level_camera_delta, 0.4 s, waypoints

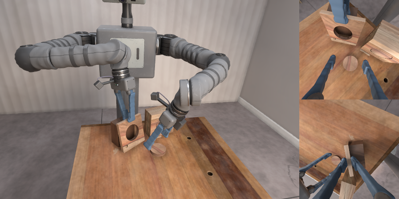R -63 409 631, 18 97 -17, -70 25 67, 13. L 52 469 580, -33 91 23, 65 5 76, 92. Camera 533, 2 46 89, 100 -5 0

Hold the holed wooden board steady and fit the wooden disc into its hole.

R500500500500500500488 L503503507506495499500
